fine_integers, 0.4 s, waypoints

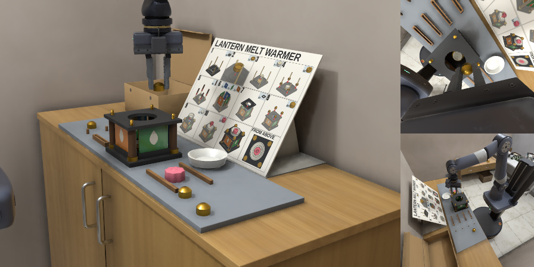R 522 -46 187, 1 0 -100, 91 -41 1, 25. Base. Camera -37 -1075 414, 53 80 -29, 84 -55 1
52195,-4613,18710,26274,17046,99,2531,0,0,0

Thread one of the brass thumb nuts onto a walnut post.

48341,-5977,20478,19344,24713,7,1370,5,-1,1
